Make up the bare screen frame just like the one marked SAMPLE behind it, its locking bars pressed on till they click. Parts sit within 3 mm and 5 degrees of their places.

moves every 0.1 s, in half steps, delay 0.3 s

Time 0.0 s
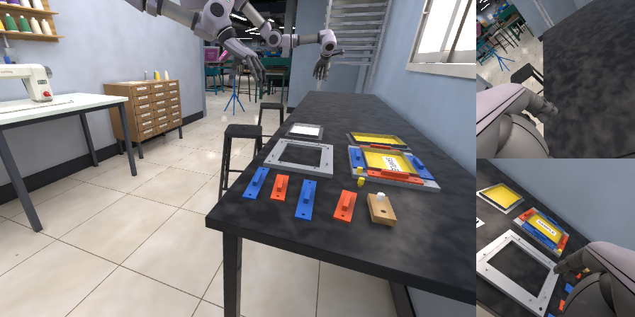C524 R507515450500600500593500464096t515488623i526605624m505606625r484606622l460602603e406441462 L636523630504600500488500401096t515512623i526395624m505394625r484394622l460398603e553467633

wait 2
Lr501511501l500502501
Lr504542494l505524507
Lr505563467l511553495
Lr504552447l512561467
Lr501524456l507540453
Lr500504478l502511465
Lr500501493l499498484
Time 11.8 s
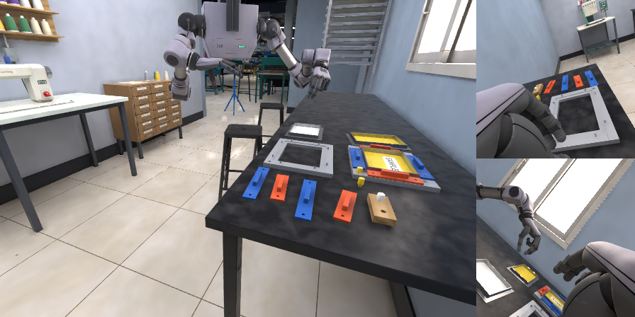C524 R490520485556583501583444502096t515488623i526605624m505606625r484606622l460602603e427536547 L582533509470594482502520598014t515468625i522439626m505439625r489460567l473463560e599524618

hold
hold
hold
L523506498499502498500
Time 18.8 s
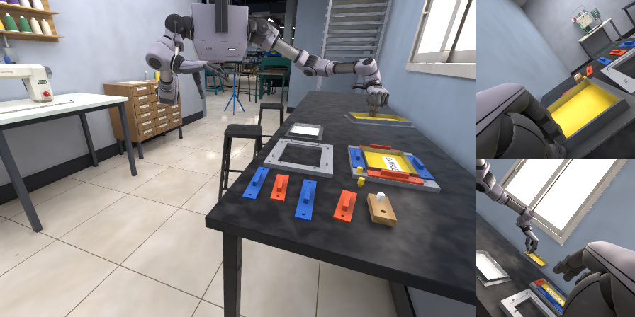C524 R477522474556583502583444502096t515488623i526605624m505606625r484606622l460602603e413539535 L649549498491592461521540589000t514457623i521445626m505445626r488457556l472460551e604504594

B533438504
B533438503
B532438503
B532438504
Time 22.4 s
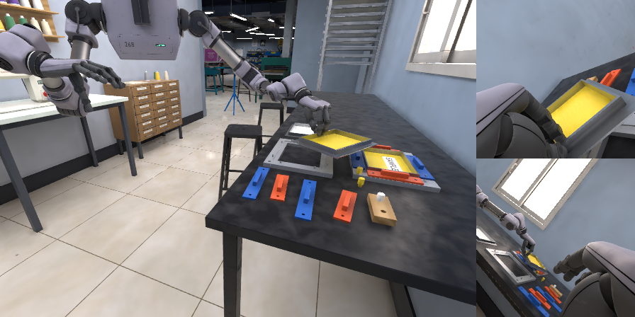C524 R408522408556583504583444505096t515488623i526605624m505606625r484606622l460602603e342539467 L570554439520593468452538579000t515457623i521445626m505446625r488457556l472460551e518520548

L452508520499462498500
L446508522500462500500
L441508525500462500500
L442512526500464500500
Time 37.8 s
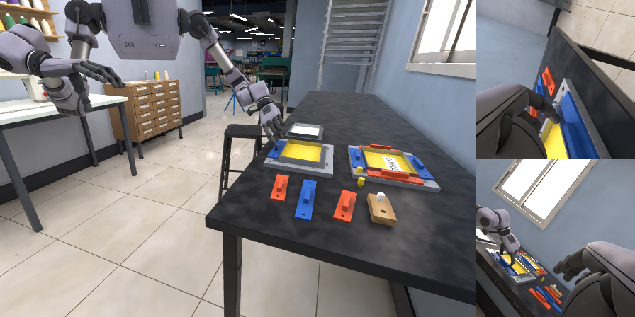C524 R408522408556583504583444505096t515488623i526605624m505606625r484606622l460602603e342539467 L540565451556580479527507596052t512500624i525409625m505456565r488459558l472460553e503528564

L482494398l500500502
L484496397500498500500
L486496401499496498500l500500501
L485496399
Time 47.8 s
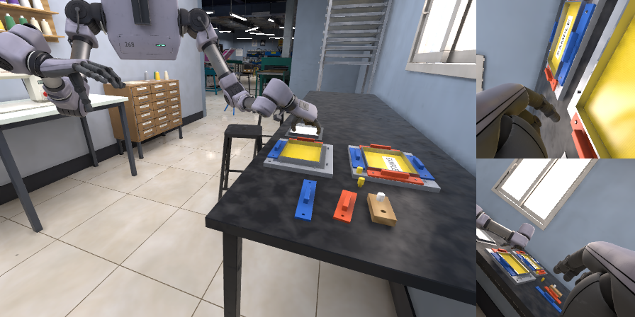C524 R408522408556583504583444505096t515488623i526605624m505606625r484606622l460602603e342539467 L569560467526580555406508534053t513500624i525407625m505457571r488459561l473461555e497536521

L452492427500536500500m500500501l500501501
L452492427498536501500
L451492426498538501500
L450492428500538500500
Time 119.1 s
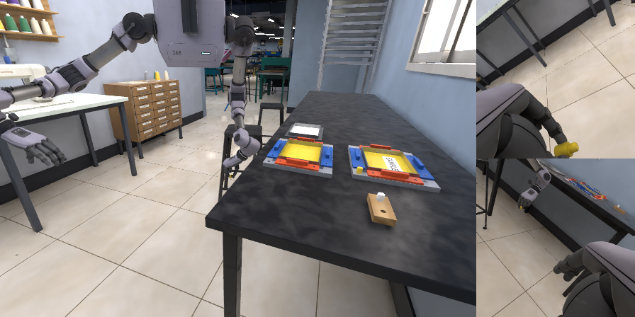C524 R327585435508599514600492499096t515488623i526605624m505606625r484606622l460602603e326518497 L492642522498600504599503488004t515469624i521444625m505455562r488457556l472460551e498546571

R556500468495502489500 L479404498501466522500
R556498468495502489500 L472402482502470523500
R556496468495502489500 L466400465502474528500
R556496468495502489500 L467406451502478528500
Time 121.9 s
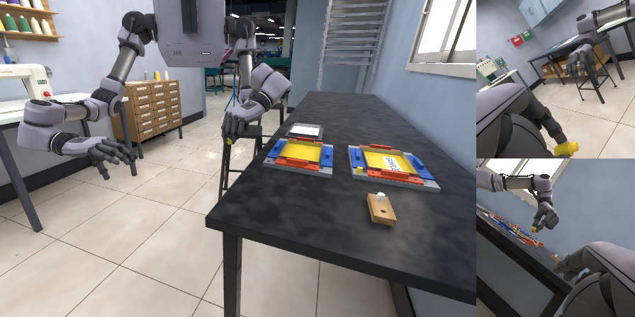C524 R415571397559580502580441492096t515488623i526605624m505606625r484606622l460602603e369539475 L495553413469595492572528563004t515469624i521444625m505455562r488457556l472460551e514550503

R560480482505504491500 L536462440512462492500
R559480484505504491500 L537470450512462492500
R560480486503502492500 L538480458512462492500
R559480484503502492500 L538488463510462493500
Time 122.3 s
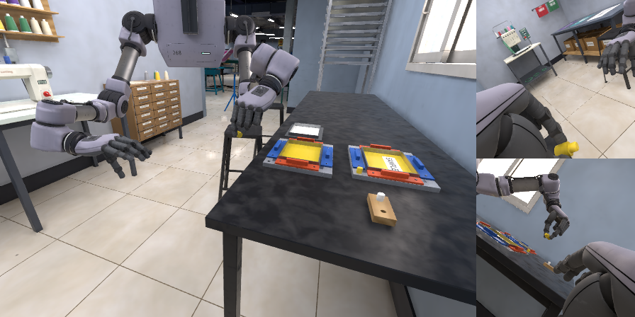C524 R428567393565576502576436490096t515488623i526605624m505606625r484606622l460602603e378539471 L503542396476597495555518581004t515469624i521444625m505455562r488457556l472460551e513542485

R561478484505502491500 L539496469508462494500
R560478486506502493500 L539502476508460494500
R560478488506502493500 L544512485507460492500
R560478488506502493500 L544520491505462491500
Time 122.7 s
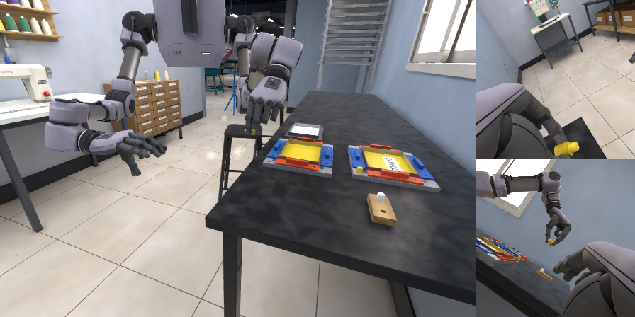C524 R441562390569572503572432486096t515488623i526605624m505606625r484606622l460602603e386539469 L512538387481598497531509595004t515469624i521444625m505455562r488457556l472460551e511536477

R559478489506502493500 L548530500504462489500
R561478490506502493500 L550540508504462489500
R561478490506502495500 L552546514501462488500
R559478491506504495500 L552546514501464488500
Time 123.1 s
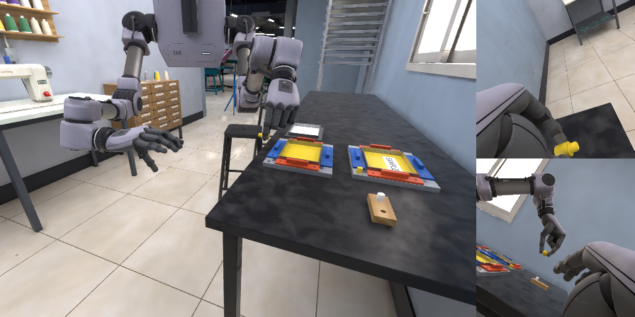C524 R453558387573569505568429483096t515488623i526605624m505606625r484606622l460602603e395537466 L520540384486599497507504600004t515469624i521444625m505455562r488457556l472460551e510534476

R561478490506504495500 L554552513503462488500
R559478491506504495500 L551558512503464488500
R554478493505502498500 L539568509500472491500
R544484495505502498500 L522572505499482494500
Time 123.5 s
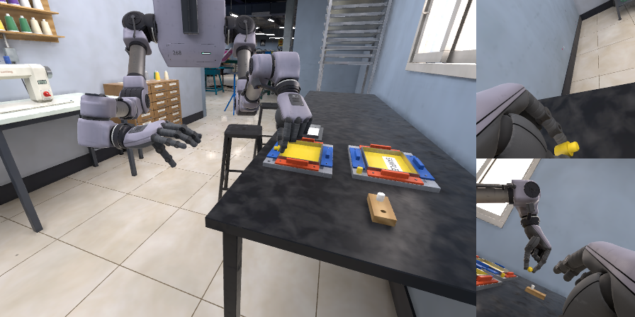C524 R465553385576565507565427478096t515488623i526605624m505606625r484606622l460602603e403535464 L531549387494600497479502598004t515469624i521444625m505455562r488457556l472460551e509538480

R531488497 L508560503
R521492497502502499500 L502542499
R512494497 L500520500
R504498500
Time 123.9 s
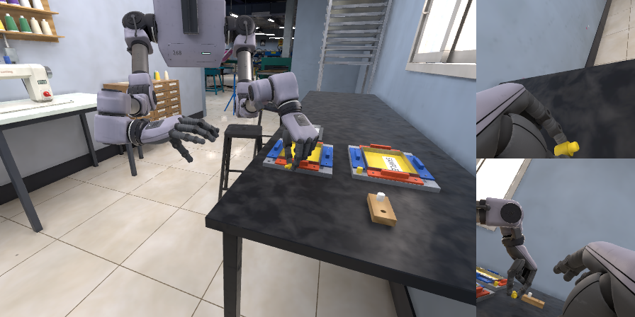C524 R477549384577563509563427474096t515488623i526605624m505606625r484606622l460602603e411532462 L540562389501600497460503591004t515469624i521444625m505455562r488457556l472460551e509542485

hold
Lt502485496i499513495
hold
L500504500500504500500
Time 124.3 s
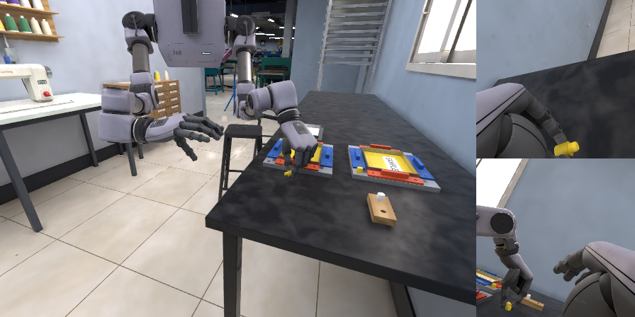C524 R480548384578562509562427473096t515488623i526605624m505606625r484606622l460602603e413532462 L540568389502600497459503591004t515469624i521444625m505455562r488457556l472460551e509543487

L500510500502508499500
L501512502501510497500
L502512499499510498500
L500512500
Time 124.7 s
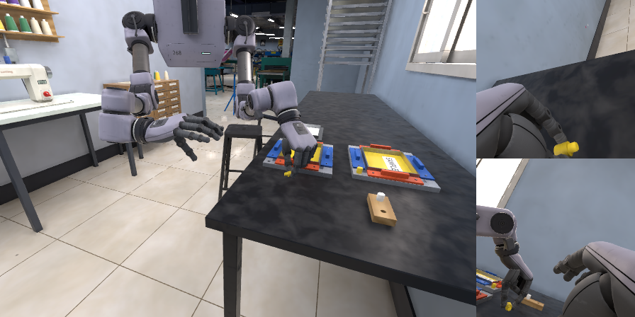C524 R480548384578562509562427473096t515488623i526605624m505606625r484606622l460602603e413532462 L540569389501600497461503592003t515468624i521443626m505455562r488457556l472460551e509543487

L500512500500502500500
L500512500
L500512500
L500510500
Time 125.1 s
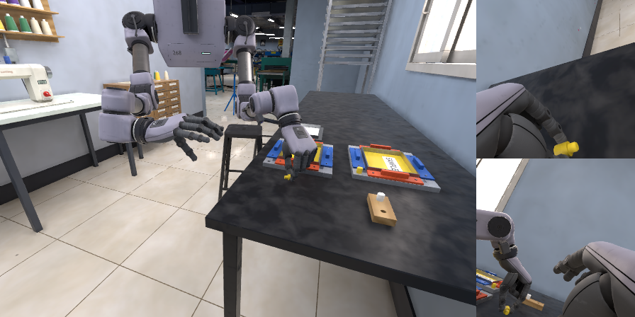C524 R480548384578562509562427473096t515488623i526605624m505606625r484606622l460602603e413532462 L540571389502600497466503594003t515468624i521443626m505455562r488457556l472460551e510543488

L500510500
L500512500
L500512500
L500508500
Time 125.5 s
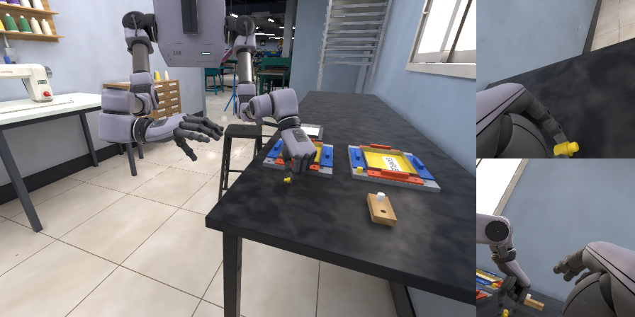C524 R480548384578562509562427473096t515488623i526605624m505606625r484606622l460602603e413532462 L540573389502600498466503594003t515468624i521443626m505455562r488457556l472460551e510544489

L500504500
L500504500
L500504500
L500506500
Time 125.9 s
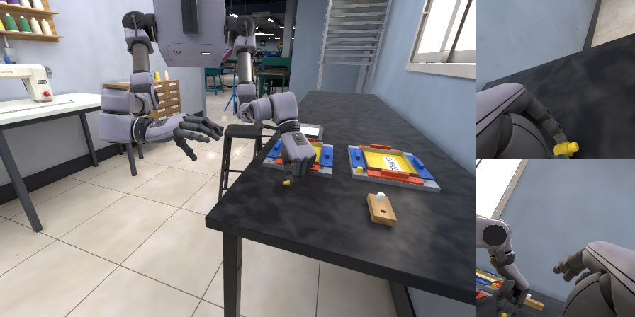C524 R480548384578562509562427473096t515488623i526605624m505606625r484606622l460602603e413532462 L540576389502600498466503594003t515468624i521443626m505455562r488457556l472460551e510544489

hold
L500500500
hold
Lt504486496i499515494
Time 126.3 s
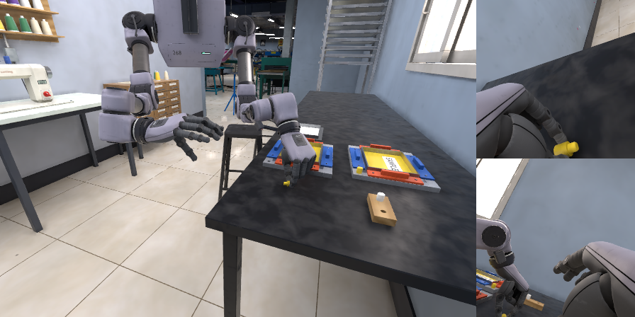C524 R480548384578562509562427473096t515488623i526605624m505606625r484606622l460602603e413532462 L540576389502600497466503594003t515468624i521443626m505455562r488457556l472460551e510544489

hold
hold
hold
Lt502490497i499510496
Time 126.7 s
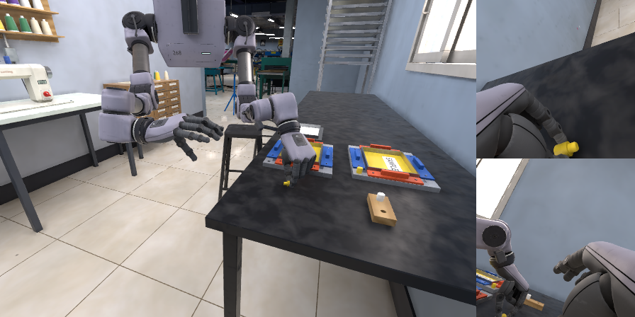C524 R480548384578562509562427473096t515488623i526605624m505606625r484606622l460602603e413532462 L540576389502600498466503594003t515468624i521443626m505455562r488457556l472460551e510544489

Lt501497499i500503499
Lt500501500i500499500
hold
Lt500501500i500499500
Lt500501500
Lt500504500i500497500
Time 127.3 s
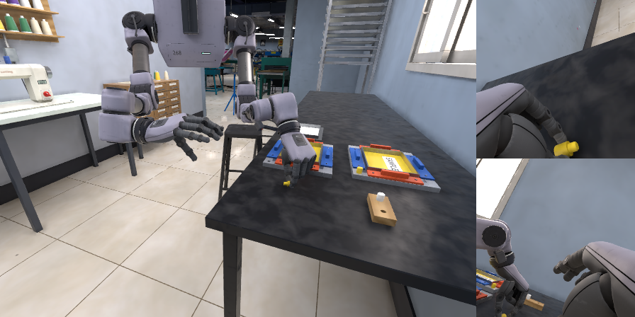C524 R480548384578562509562427473096t515488623i526605624m505606625r484606622l460602603e413532462 L540576389502600497466503594005t515469624i521442626m505455562r488457556l472460551e510544489

Lt501508500i501491499m500501504r500501503l500501503
Lt501509500m500502507r500502506l500501504
Lt500508500i500494500m500502508r500503507l500501505
Lt500505500m500500506r500502506l500501505
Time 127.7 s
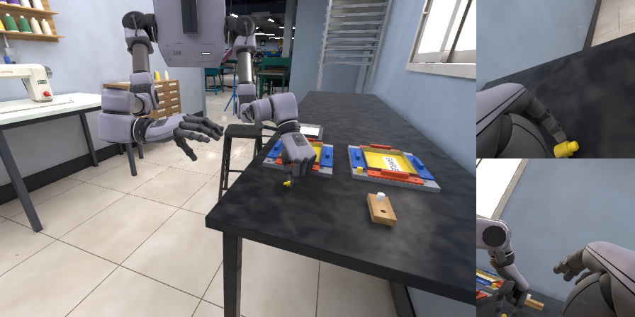C524 R480548384578562509562427473096t515488623i526605624m505606625r484606622l460602603e413532462 L540576389502600498466503594007t515470624i522441626m505455562r488457556l472460551e510544489

Lm500499505r500501504l500501504
Lt500501500i500501500r500500503l500501503
Lt500499500
L501498502499502503500m500500501
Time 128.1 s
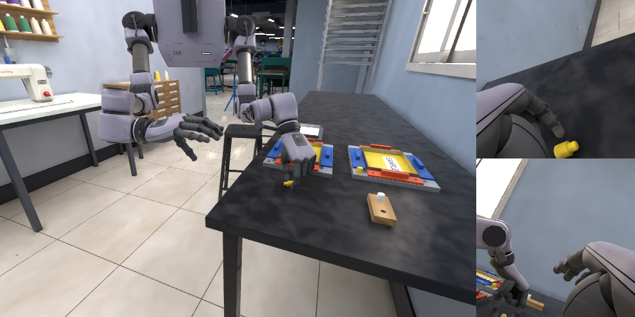C524 R480548384578562509562427473096t515488623i526605624m505606625r484606622l460602603e413532462 L540576389502600498466503594020t515479624i522432626m505457571r489460564l473462557e510544489

L503500503499504513500t500498500
L505502502497504523500t500497500
L507500501497504532500t500497500
L507502501497502537500t500497500
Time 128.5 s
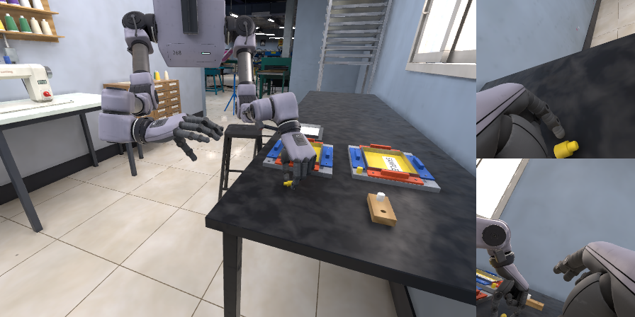C524 R480548384578562509562427473096t515488623i526605624m505606625r484606622l460602603e413532462 L540576389500600497467503594019t515479624i522433626m505456574r489460566l473462559e510544489

L507502501498500538500
L507502501498500538500t500498500
L507502501498500538500
L507504501497500537500
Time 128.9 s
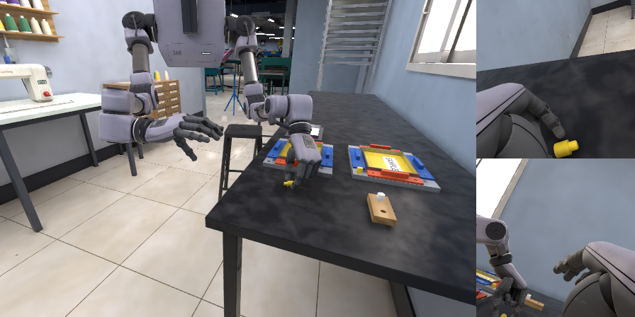C524 R480548384578562509562427473096t515488623i526605624m505606625r484606622l460602603e413532462 L541576389477597495469497595016t515476624i522433626m505456574r489460566l473462559e519544491

L504504500497500537500
L504504500498500534500
L504504500499500527500
L503504501499500518500
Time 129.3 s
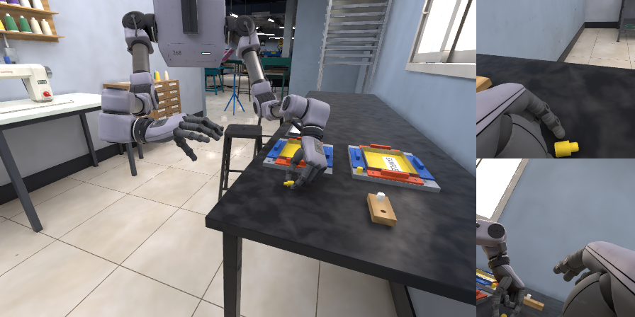C524 R480548384578562509562427473096t515488623i526605624m505606625r484606622l460602603e413532462 L541577389451587493471491595014t516474624i522433626m505456574r489460566l473462559e530542492

L500502500499498512500
L500502500
L500502500500500500500
hold
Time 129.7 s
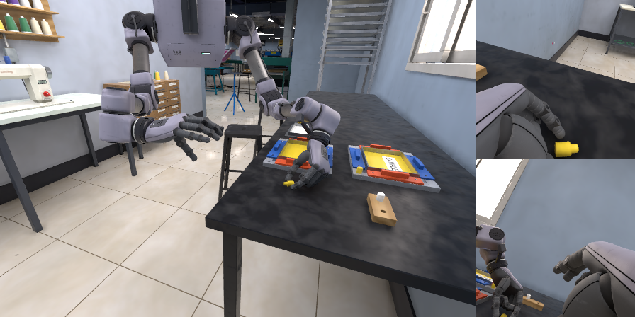C524 R480548384578562509562427473096t515488623i526605624m505606625r484606622l460602603e413532462 L541577389437577492473487595014t516474624i522433626m505456574r489460566l473462559e536540493

Lt500499500i500502500
L500502500501500502500t500496500i500505500
L502504499502498504500
Lt499496500i499505500
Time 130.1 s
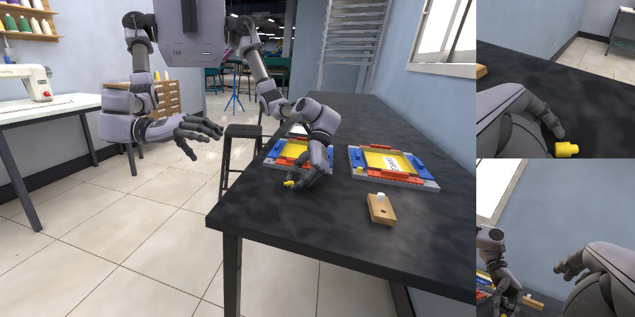C524 R480548384578562509562427473096t515488623i526605624m505606625r484606622l460602603e413532462 L541577389436577492472487595014t516474624i522434626m505456574r489460566l473462559e537539493

L501504502500500500500t499496500i499505500
Li500506500
Lt500496500i499506499
Lt500495500i500505500
